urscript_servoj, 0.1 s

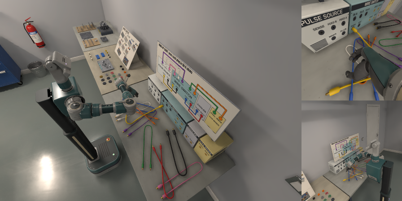R joints 82 19 -95 105 -130 97 -22, 538 46 973, 27 36 -89, 47 -86 -20, 39, tips 15 20 124, 24 74 125, 6 74 125, -10 40 66, -21 39 60. Torso joints 742. Base. Camera 222 -870 1979, 31 57 -76, 88 -48 1
servoj([1.4381, 0.3280, -1.6615, 1.8356, -2.2701, 1.6954, -0.3845])
rq_move(151)
set_thumb([0.015, 0.020, 0.124])
set_index([0.024, 0.074, 0.125])
set_middle([0.006, 0.074, 0.125])
set_ring([-0.010, 0.040, 0.066])
set_little([-0.021, 0.039, 0.060])
set_torso([0.742])
set_base([0.000, 0.000, 0.0000])

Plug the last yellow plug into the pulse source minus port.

servoj([1.4584, 0.2337, -1.7176, 1.8213, -2.3246, 1.6442, -0.5041])
rq_move(150)
set_thumb([0.014, 0.019, 0.124])
set_little([-0.022, 0.039, 0.059])
set_base([0.000, 0.000, -0.0001])
